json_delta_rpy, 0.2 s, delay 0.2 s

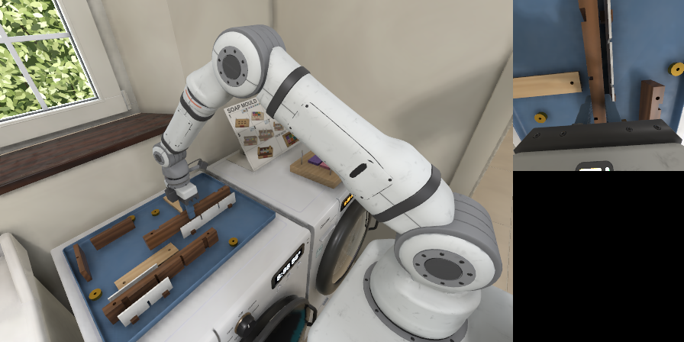R 658 127 911, -1 0 -100, -100 -2 1, 22. Base. Camera 78 351 1424, 61 -57 -54, -71 -70 -7

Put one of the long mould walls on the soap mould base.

{"arm": {"position": {"x": -6.9, "y": -20.7, "z": 22.1}, "grip": 0.00}}
